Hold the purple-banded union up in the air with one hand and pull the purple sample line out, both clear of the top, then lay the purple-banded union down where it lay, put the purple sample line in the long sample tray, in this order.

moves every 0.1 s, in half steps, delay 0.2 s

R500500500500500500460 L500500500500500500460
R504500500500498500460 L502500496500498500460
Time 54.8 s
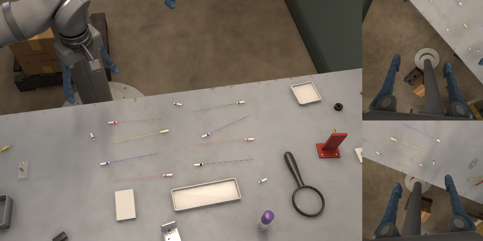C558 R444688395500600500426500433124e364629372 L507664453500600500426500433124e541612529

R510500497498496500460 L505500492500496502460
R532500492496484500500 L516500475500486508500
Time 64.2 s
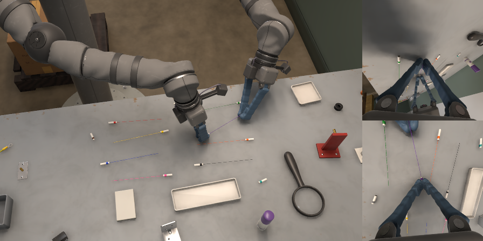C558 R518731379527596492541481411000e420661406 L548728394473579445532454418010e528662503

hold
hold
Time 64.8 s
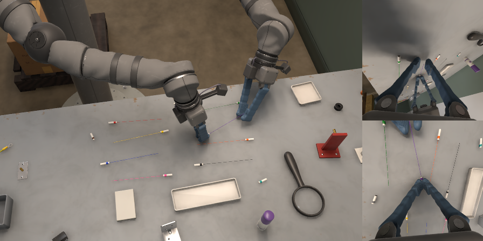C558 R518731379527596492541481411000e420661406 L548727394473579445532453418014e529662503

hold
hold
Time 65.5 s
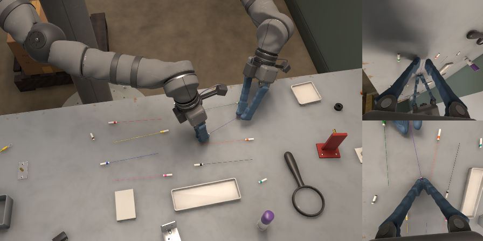C558 R518731379527596492541481411000e420661406 L548726394474579445532454418014e529662504

hold
hold
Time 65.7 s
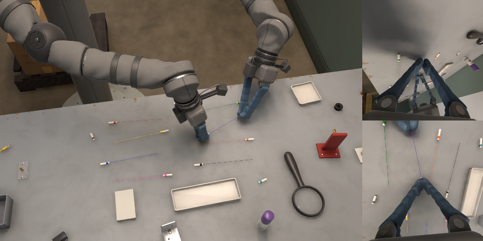C558 R518731379527596492541481411000e420661406 L548727394474579445532453418000e529662504

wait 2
R498500498502500500510
R498498498502500500506
R500496500 L500498500
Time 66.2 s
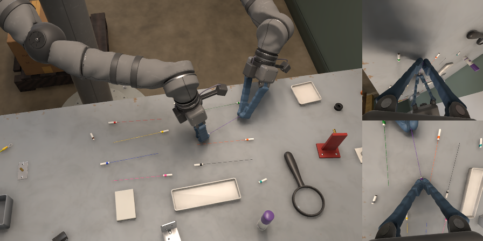C558 R518731379527596492541481411000e420661406 L548727394474579445532453418000e529662504

R504494502 L498494500
R508494505 L498490500
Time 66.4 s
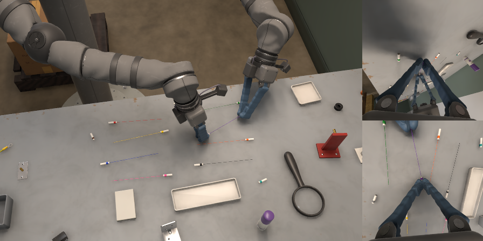C558 R518731379527596493541482411004e420661406 L548727394473579445532454418000e529662504

R510496507 L498488500
R510496505 L498488500
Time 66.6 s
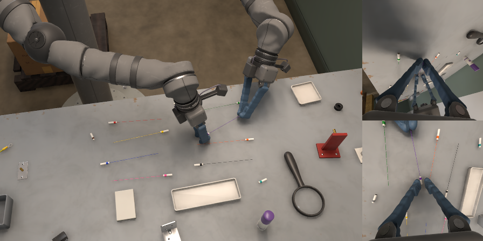C558 R518730379527596493541482411012e420660406 L548726394474579445532454418000e529662504

R508496503
L498494500
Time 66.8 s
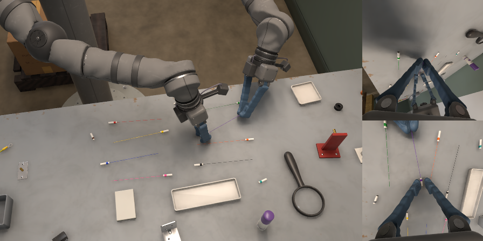C558 R519730380527596493541482411012e421660407 L548725394474579445532453418000e529661504

hold
hold
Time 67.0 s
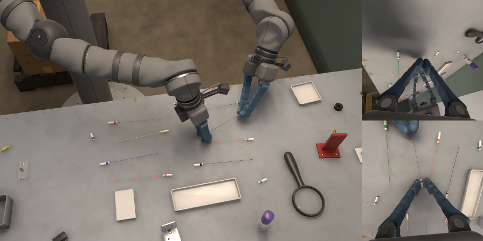C558 R519730380527596493541482411012e422659407 L547724394474579445532454418000e530661505

R500500500500500500488
hold
hold
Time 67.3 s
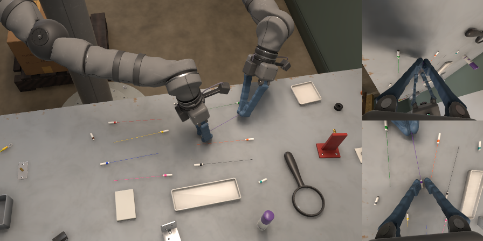C558 R520730380527596493541482411012e422659407 L547724394474579445532454418000e530661505

hold
hold
hold
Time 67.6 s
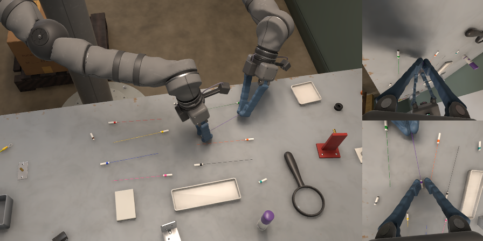C558 R520730380527596493541482411006e422659407 L547724394474579445532454418000e530661505

hold
R500496498 L500496500
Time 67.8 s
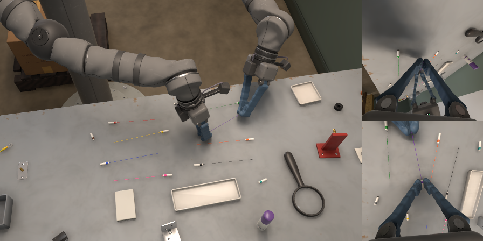C558 R520730380527596493542482411005e422659407 L547724394474579445532453418000e530661505

R500488498 L500488500
R500472498500500496500 L498468502
R502456500501496492500 L496448504
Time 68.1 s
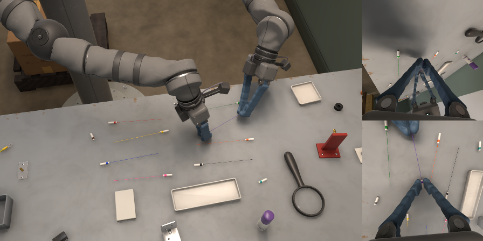C558 R520730380527596493542482411005e422659407 L547724394474579445532453418000e530661505

R502444500505492486500 L493428508
R502442500509488479500 L489418511
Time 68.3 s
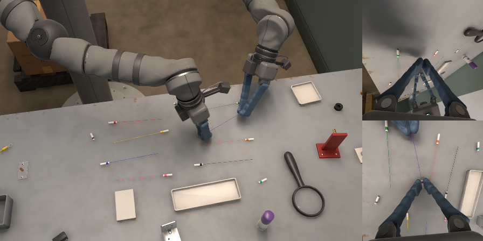C558 R520727380529596493542481411005e420659405 L547720394474579445532453418000e531660506

R500450502509488477500 L487426511
R500464502509490479500 L489442509
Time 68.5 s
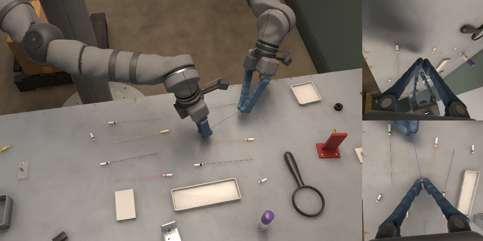C558 R520722380533594496543481412005e417660402 L547714395474579445532453418000e533657508

R500480500 L494464506
L502480506
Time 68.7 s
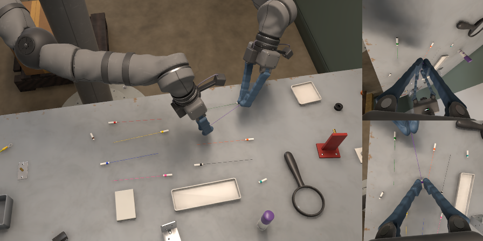C558 R520719380538593498545480413005e413661399 L546710395474579445532453418000e534655510

L508488507
R498500498500500498500 L513492509
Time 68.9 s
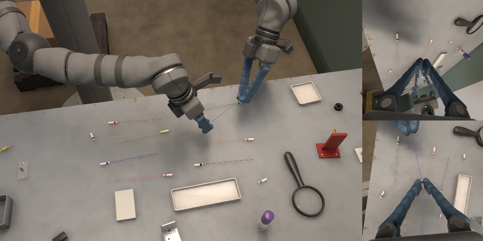C558 R520717380541591501546480413005e412662398 L545707396474579445532453418000e534654510

L521490513
L531486518500500500500
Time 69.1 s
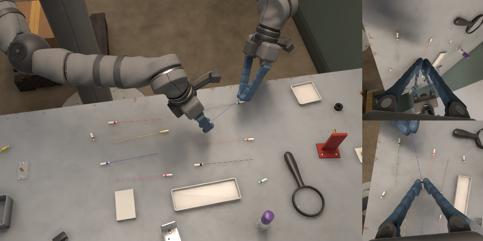C558 R521717381542591502546480413005e412662398 L545706396473579445532454417000e535653511

L540484524
L546482527
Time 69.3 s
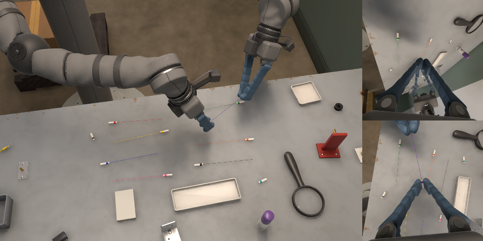C558 R521717381543590502546480413005e411662398 L546706397473579445532454417000e535653511

L546484525
L527486516
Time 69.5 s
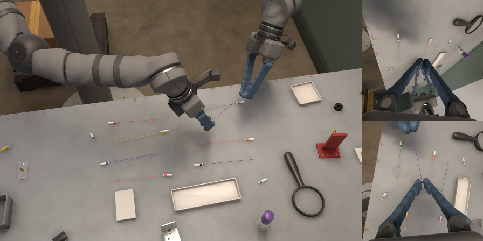C558 R520717380542591501546480413005e411662398 L550705399473579445532454417000e535652512

L512494507
L506498504
